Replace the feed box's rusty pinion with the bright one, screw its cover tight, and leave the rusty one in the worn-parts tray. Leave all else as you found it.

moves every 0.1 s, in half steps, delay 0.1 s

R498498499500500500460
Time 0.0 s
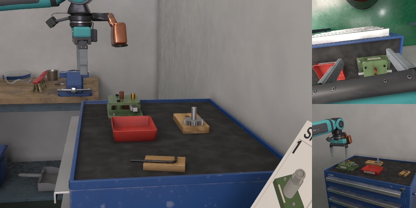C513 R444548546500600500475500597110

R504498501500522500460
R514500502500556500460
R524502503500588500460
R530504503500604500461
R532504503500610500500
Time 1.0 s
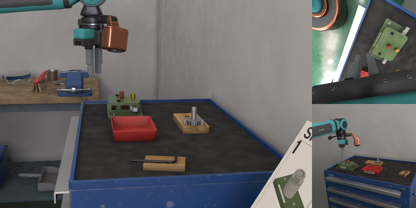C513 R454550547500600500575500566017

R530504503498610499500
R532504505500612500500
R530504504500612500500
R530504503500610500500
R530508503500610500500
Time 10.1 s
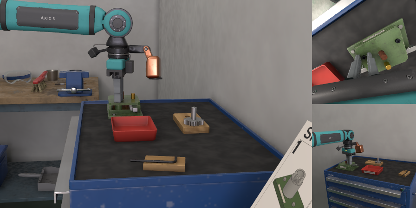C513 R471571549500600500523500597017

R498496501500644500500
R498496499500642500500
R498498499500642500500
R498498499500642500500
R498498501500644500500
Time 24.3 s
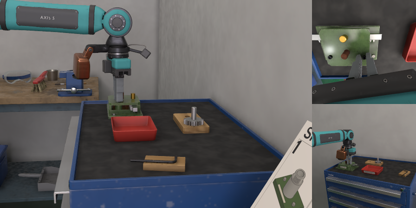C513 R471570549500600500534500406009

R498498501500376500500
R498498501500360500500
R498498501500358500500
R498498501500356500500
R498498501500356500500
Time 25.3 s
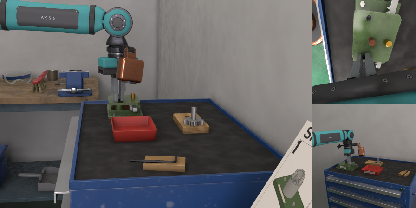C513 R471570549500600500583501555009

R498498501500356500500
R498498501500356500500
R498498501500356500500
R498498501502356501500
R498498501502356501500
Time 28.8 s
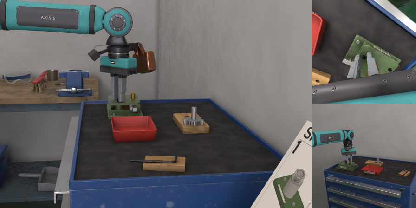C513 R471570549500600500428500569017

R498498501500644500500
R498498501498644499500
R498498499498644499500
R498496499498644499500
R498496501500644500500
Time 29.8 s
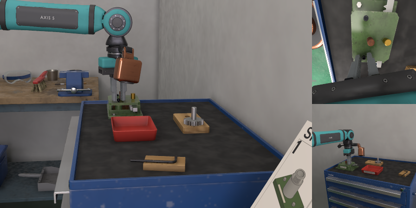C513 R471570549500600500595500531017

R498498501500644500500
R498498501499644502500
R498498499499644502500
R498498499499644502500
R498498499500636500500
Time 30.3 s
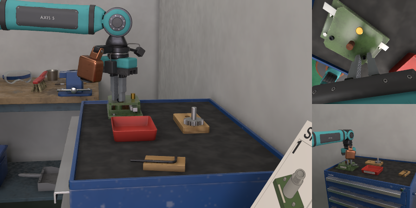C513 R471570549500600500576500435017

R498496501500598500500
R498496501500546500484
R498496501500472500500
R498498499500414500500
R498498501500374500500
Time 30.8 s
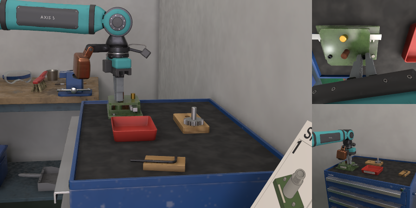C513 R471570549500600500543500410009

R498498501500360500500
R498498501500356500500
R498498501500356500500
R498498501500358500500
R498498501500358500500
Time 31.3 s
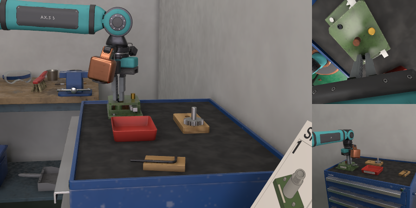C513 R471570549500600500599500486009

R498498501500356500500
R498498501501356498500
R498498501501356498500
R498498501501358498500
R498498501500356500500
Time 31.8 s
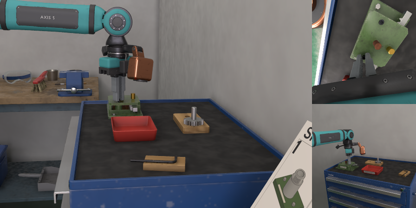C513 R471570549500600499563500578009

R498498501502356501500
R498498501502356501500
R498498501502358501500
R498498501500358500500
R498498501502358501500
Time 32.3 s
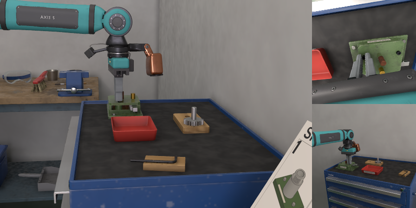C513 R471570549500600499466501594009

R498498501502356501500
R498498501502356501500
R498498501500356500500
R498498501500356500500
R498498501500356500500
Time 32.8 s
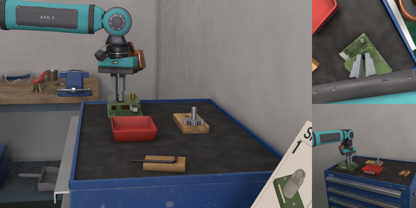C513 R471570549500600500402501519009

R498498501500356500500
R498498501499358502500
R498498501499358502500
R498498501499358502500
R498498501500364500500
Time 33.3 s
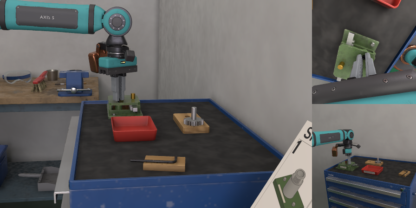C513 R471570549500600500433500426009

R498498501500402500500
R498498501500446500500
hold
hold
hold
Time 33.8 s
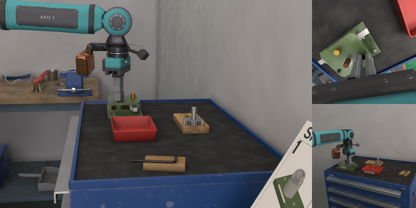C513 R471570549500600500480500402009

hold
R498498501500546500510
R498498501500592500507
R498498501500628500500
R498498499500640500500
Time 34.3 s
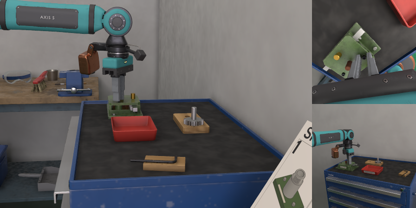C513 R471570549500600500452500412016

R498498499500642500500
R498498499500644500500
R498498501500644500500
R498498501500644500500
R498498501501644498500
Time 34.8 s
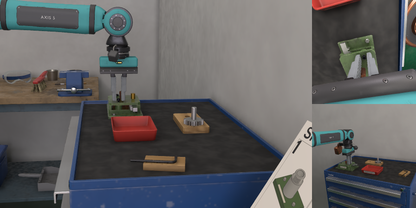C513 R471570549500600500400500495016

R498498499501644498500
R496498499501644498500
R496496499500642500500
R498496501500642500500
R498496501500642500500
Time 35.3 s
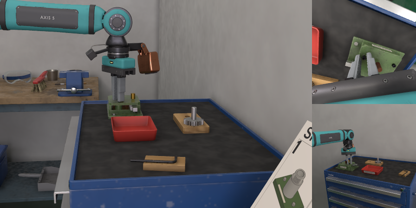C513 R471570549500600500444500583016

R498498501500644500500
R498498501498644499500
R498498501498644499500
R498498501498644499500
R498498499500644500500
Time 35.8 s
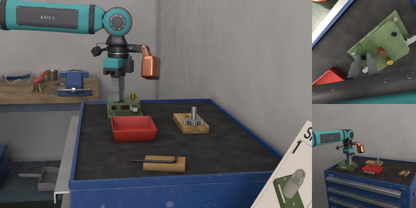C513 R471570549500600500542500591016

R498498499500644500500
R498498499500642500500
R498498501500642500500
R498496501500642500500
R498496501500644500500
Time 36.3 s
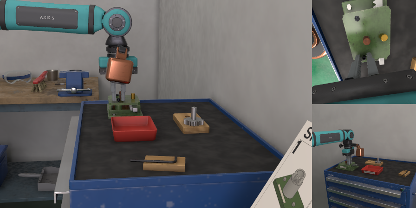C513 R471570549500600500599500511016

R498496499500644500500
R498498499500644500500
R498498499500644500500
R498498501502636501500
R498498501502598501500
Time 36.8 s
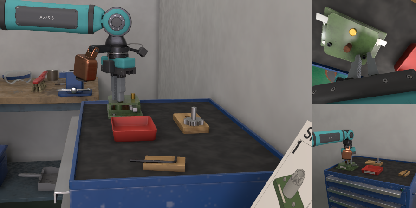C513 R471570549501600500561499420016

R498498501502546501484
R498498499499476502500
R498496499499420502500
R498496501500384500500
R498496501500370500500
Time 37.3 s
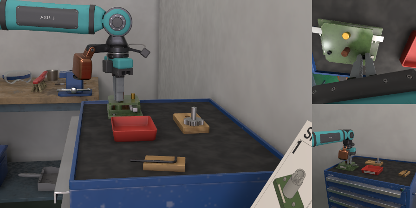C513 R471570549500600500556500417009

R498496501501366498500
R498496501500364500500
R498496501500366500500
R498496501500366500500
R498496501501366498500
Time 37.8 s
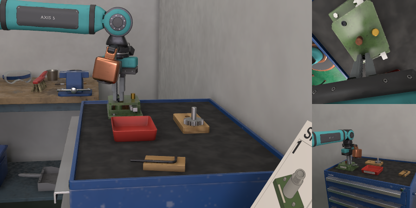C513 R471570549499600500600501498009

R498496501501366498500
R498496501501366498500
R498496501501366498500
R498496501501366498500
R498496501500366500500
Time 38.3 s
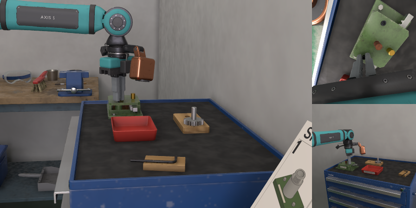C513 R471570549500600500559500581009

R498496501500366500500
R498496501500366500500
R498496501502366501500
R498496501502366501500
R498498499500366500500
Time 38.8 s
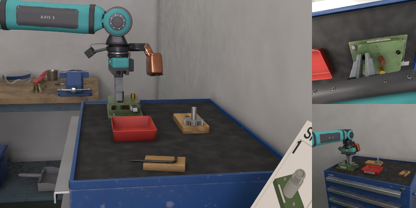C513 R471570549500600500467500594009

R498498499500374500500
R498496499500408500500
R498492501
hold
hold
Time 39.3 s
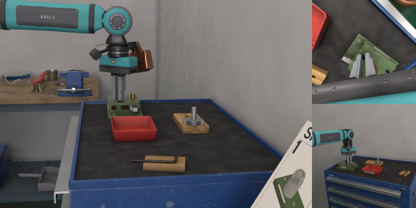C513 R471569549500600500415500552009

hold
hold
R498500499
R498502499500500500510
R498502499500500500507
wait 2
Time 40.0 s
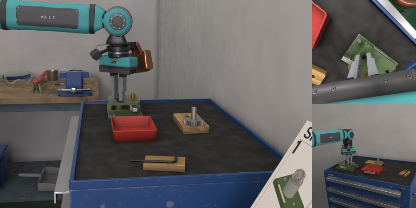C513 R471570549500600500415500552016

R498494501500506500500
R498480501500544500500
R497464503500586500500
R495458509500620500500
R496462515500632500500
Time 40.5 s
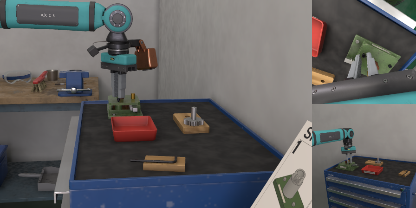C513 R471567549500600500432500574016

R495476526500636500500
R493486531500636500500
R491494537498638499500
R491496539498638499500
R492498541498638499500
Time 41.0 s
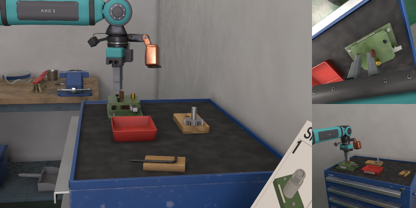C513 R470563554500600500523500597016

R492498541500638500500
R493496540500638500500
R493496540500638500500
R493496540500636500500
R493498540500636500500
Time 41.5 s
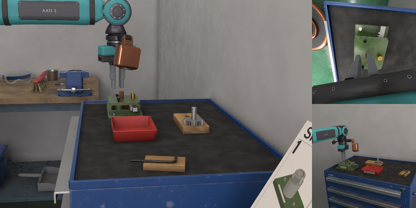C513 R469563563500600500594500534016

R493502538500636500500
R493508533500636500500
R495520524500634500500
R496532515502626501500
R497536510502610501500
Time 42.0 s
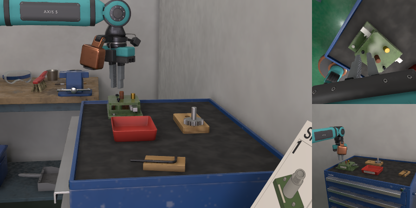C513 R468565569500600499582499442016

R497534503502588501500
R498522501500556500500
hold
R498502499
hold
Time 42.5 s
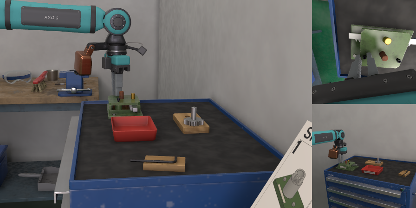C513 R468571570500600500544500410016

hold
R498498499500500500485
hold
hold
hold
R498498501500492500500
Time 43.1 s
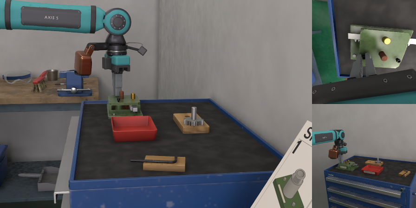C513 R468571570500600500544500410009

R498498501500454500500
R498498501500410500500
R498498501500374500500
R498498501500360500500
R498498501500356500500
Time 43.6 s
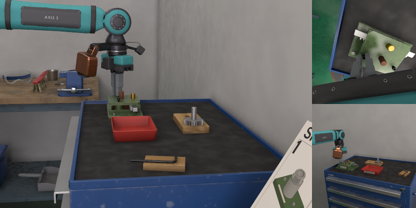C513 R468571570500600500575500434009

R498498501500356500500
R498498501500356500500
R498498501501356498500
R498498501501356498500
R498498501501356498500
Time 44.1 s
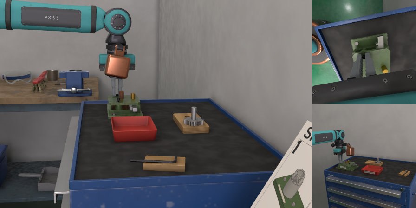C513 R468571570500600500596501529009

R498498501500354500500
R498498501500354500500
R499498502502354501500
R499498502502356501500
R499498502502356501500
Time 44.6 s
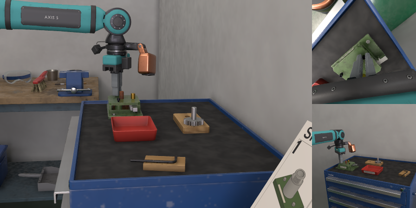C513 R468571570500600499524501597009

R499498502502356499500
R499498502502356499500
R499498502502356499500
R499498502502356501500
R499498502500356500500
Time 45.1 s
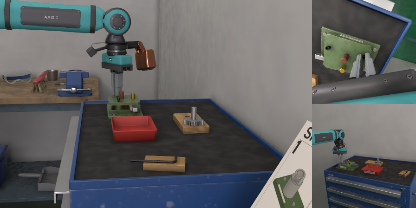C513 R468571570500600500429500571009

R499498504500356500500
R499498504500356500500
R497498503502354501500
R498498501502354501500
R498498501502354501500
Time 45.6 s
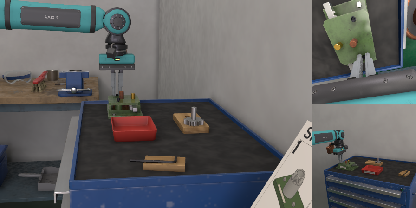C513 R468570570500600499403500476008

R498498501500356500500
R498498501500356500500
R498498501500364500500
R499498502500402500500
R499498502500446500500
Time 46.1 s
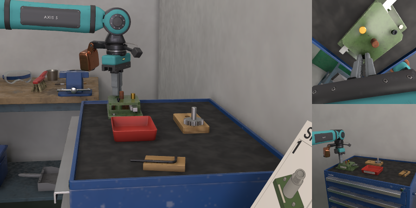C513 R468570570500600500470500404008

hold
hold
hold
hold
R498500501500546500510
